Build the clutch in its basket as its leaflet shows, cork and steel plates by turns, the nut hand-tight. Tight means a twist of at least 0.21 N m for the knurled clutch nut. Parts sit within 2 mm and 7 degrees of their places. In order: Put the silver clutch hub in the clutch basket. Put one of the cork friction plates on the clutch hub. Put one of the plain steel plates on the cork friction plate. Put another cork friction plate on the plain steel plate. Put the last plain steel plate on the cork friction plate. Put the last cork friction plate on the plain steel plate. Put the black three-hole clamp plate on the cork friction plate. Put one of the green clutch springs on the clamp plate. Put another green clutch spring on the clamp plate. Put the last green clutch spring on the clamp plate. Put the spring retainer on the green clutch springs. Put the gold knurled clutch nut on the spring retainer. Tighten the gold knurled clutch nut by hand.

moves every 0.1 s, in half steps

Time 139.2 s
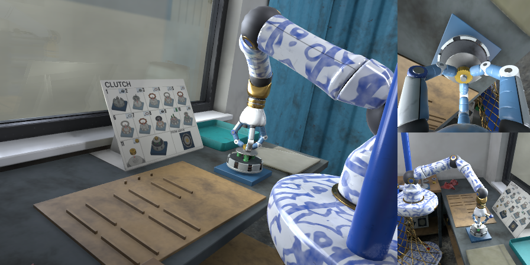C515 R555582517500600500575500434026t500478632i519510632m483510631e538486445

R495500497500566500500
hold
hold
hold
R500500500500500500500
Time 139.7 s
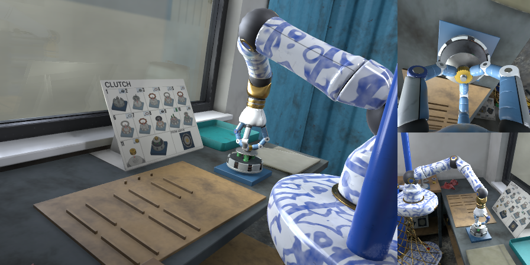C515 R555582517500600500561500421026t500478632i519510632m483510631e537488444

Ri490497494m505493496
hold
hold
R500500500500500500500
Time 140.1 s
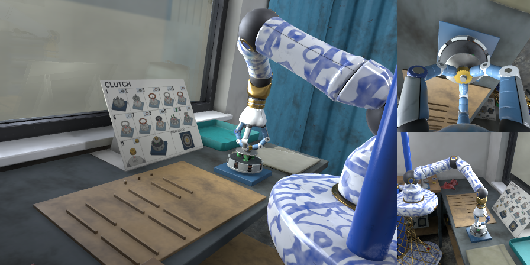C515 R555582517500600501561501421026t500478632i518510632m482510632e537488444

hold
hold
hold
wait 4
R496498498500496500500t500503499i493497497m505495497
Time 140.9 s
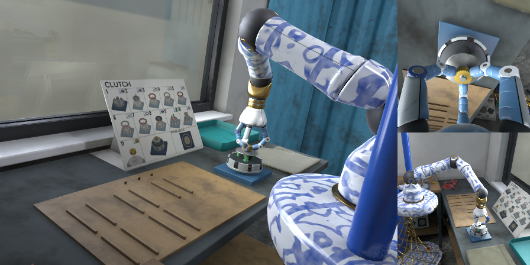C515 R555582517500600501561501421026t500478632i518510632m482510632e537488444

R493498496498492499500t500501500i497499499m502498499
R493498496498490499500t500499500i500500499m499500500
R495500497500486500500i501500499m499501500
R496500498500480500500t500498500i500500499m498501500
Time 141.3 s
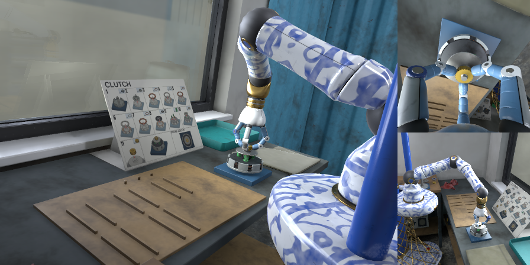C515 R554582517500600500567500425030t500476632i521512633m482510632e537487444

R498500499500468500500t500497500i500500499m497502500
R500500500501436498500i500500499
R500500500501404498500e512484504
R500498500500390500500i500498499
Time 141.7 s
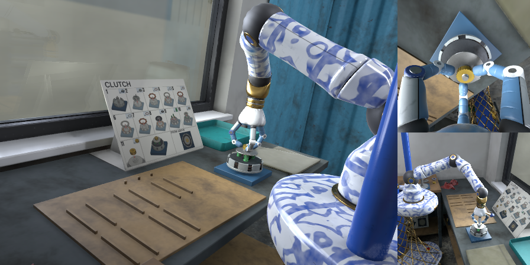C515 R554582517500600500593500463035t500474632i522514632m479511632e539484445

R500500500500388500500i499498499
R500500500501390498500
R500498500501390498500i499498499e518482505
R500498500501390498500
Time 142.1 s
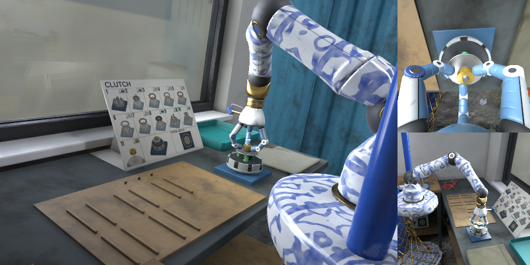C515 R554582517500600500589500545035t500473632i522513632m479512632e544480446

R502500501500388500500
R502498501500388500500
R502498501501390498500i499500500
R501500498501390498500e521486506
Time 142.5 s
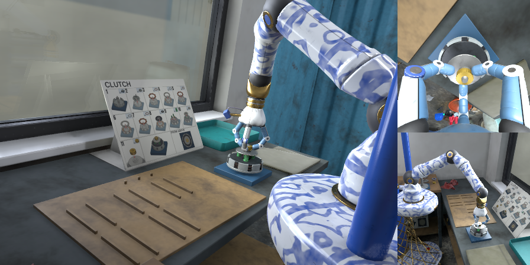C515 R554582517500600500524500597035t500473632i522512631m478512632e550475448

R500500500500390500500
R500500500498390499500
R500498500501390498500
R500498500501390498500i501501500
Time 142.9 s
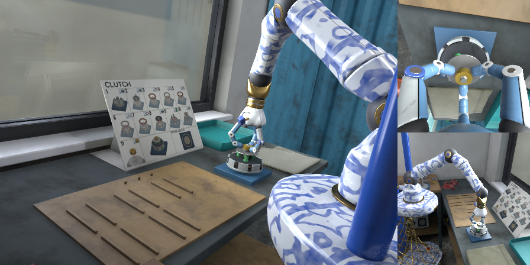C515 R554582517500600500444500583035t500473632i521512631m478512632e556472450

R500498500501390498500
R500500500498390499500m502500499e526492511
R500500500500390500500m501500499
R500500500501390498500
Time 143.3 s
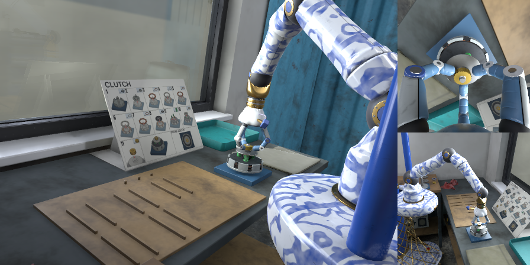C515 R554582517500600500401500513035t500473632i522513631m478512631e563469453

R503498499501390498500m499500500
R500500500500390500500i501500501m499501501
R500500500500390500500m499501501e529496510
R500498500501390498500m499501501
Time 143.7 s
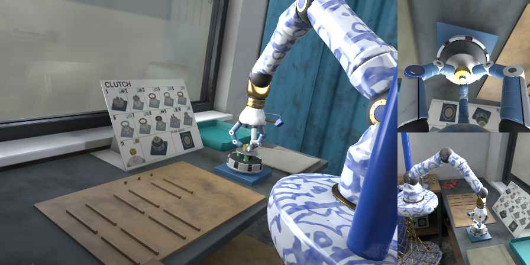C515 R554582517500600500418500443036t500473632i522513632m478512632e570468455

R500500500501398498500
R502500501500436500500
hold
R499498497500498500500
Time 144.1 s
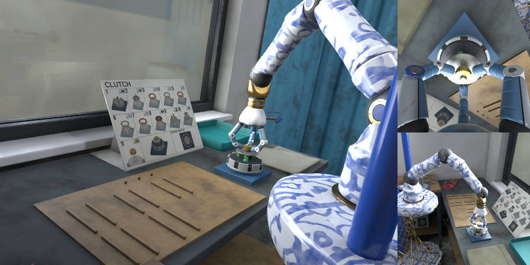C515 R554582517500600500465500406036t500473632i523513632m477513632e574468456

hold
R500500500t500503500i498499500m502499500
R500500500500504500500t500505500i496498500m504498500
R500500500500508500500
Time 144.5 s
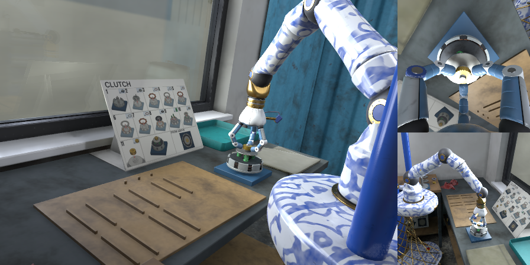C515 R554582517500600500464500407033t500476632i521512632m479512632e574467456

R500500500500510500500t500499500i496498500m504498500
R501500498500510500500t500498500i496498500m504498500
R501500498500514500500i500501500m502499500
R500500500500522500500t500504498i496498497m504498497
